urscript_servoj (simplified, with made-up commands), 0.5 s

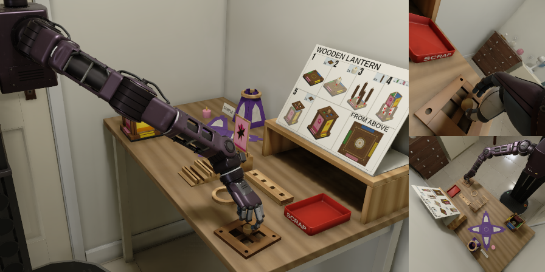R joints 55 64 -93 56 -130 49 -80, 434 -589 853, 0 0 -100, 19 -98 0, 32, tips 12 17 105, 20 62 106, 5 62 105, -8 33 55, -18 33 50. Torso joints 768. Base. Camera -144 -1269 1512, 49 76 -42, 84 -54 1
servoj([0.9640, 1.1217, -1.6291, 0.9761, -2.2765, 0.8498, -1.3960])
rq_move(152)
set_thumb([0.012, 0.017, 0.105])
set_index([0.020, 0.062, 0.106])
set_middle([0.005, 0.062, 0.105])
set_ring([-0.008, 0.033, 0.055])
set_little([-0.018, 0.033, 0.050])
set_torso([0.768])
set_base([0.000, 0.000, 0.0000])

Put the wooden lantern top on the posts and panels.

servoj([0.9244, 1.0700, -1.6319, 0.8914, -2.2671, 0.7986, -1.3944])
rq_move(243)
set_thumb([0.012, 0.026, 0.105])
set_index([0.020, 0.051, 0.106])
set_middle([0.005, 0.051, 0.106])
set_ring([-0.008, 0.034, 0.055])
